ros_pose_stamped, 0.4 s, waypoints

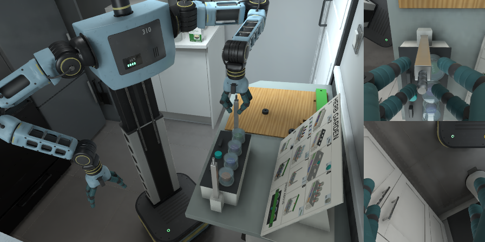R 212 -320 -6, 0 0 -100, 0 100 0, 112, tips 19 -66 131, 19 66 131, -19 66 131, -19 -66 131. L 373 207 201, -1 -1 -100, 84 55 -1, 29, tips 19 22 131, 19 -23 131, -19 -16 130, -19 17 130. Base. Camera 906 -324 761, -68 38 -62, 57 81 -14
right_pose: {position: {x: 0.2120, y: -0.3196, z: -0.0060}, orientation: {x: 0.000, y: -1.000, z: -0.001, w: 0.001}}
right_gripper: {position: 0.1117}
right_thumb: {thumb_x: 0.0186, thumb_y: -0.0659, thumb_z: 0.1311}
right_index: {index_x: 0.0186, index_y: 0.0657, index_z: 0.1312}
right_middle: {middle_x: -0.0186, middle_y: 0.0657, middle_z: 0.1312}
right_ring: {ring_x: -0.0186, ring_y: -0.0657, ring_z: 0.1312}
left_pose: {position: {x: 0.3728, y: 0.2066, z: 0.2014}, orientation: {x: -0.476, y: -0.879, z: 0.005, w: 0.002}}
left_gripper: {position: 0.0293}
left_thumb: {thumb_x: 0.0186, thumb_y: 0.0224, thumb_z: 0.1308}
left_index: {index_x: 0.0186, index_y: -0.0231, index_z: 0.1312}
left_middle: {middle_x: -0.0186, middle_y: -0.0165, middle_z: 0.1298}
left_ring: {ring_x: -0.0186, ring_y: 0.0171, ring_z: 0.1300}
base: {forward: 0.0000, left: 0.0000, turn_left: 0.000}

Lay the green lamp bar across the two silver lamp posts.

right_pose: {position: {x: 0.2118, y: -0.3197, z: -0.0060}, orientation: {x: 0.000, y: -1.000, z: 0.000, w: 0.002}}
left_pose: {position: {x: 0.3765, y: 0.2237, z: 0.2903}, orientation: {x: -0.476, y: -0.880, z: 0.005, w: 0.002}}
left_gripper: {position: 0.0967}
left_thumb: {thumb_x: 0.0186, thumb_y: 0.0563, thumb_z: 0.1309}
left_index: {index_x: 0.0186, index_y: -0.0571, index_z: 0.1309}
left_middle: {middle_x: -0.0186, middle_y: -0.0559, middle_z: 0.1311}
left_ring: {ring_x: -0.0186, ring_y: 0.0565, ring_z: 0.1313}
